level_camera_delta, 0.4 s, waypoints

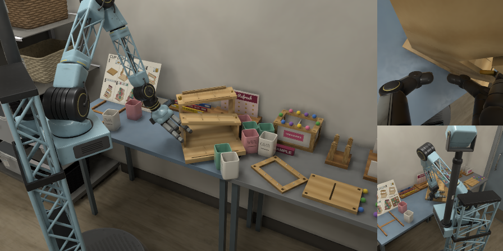R -102 956 1496, 49 87 2, 51 -27 -81, 28, tips 0 -26 158, 30 131 150, 0 25 160, -30 124 157. Base. Camera 1020, -2 52 85, 100 3 0

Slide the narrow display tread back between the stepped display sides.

R500501499499500499501t500500500i500506491m500500500r500500500 B500500500
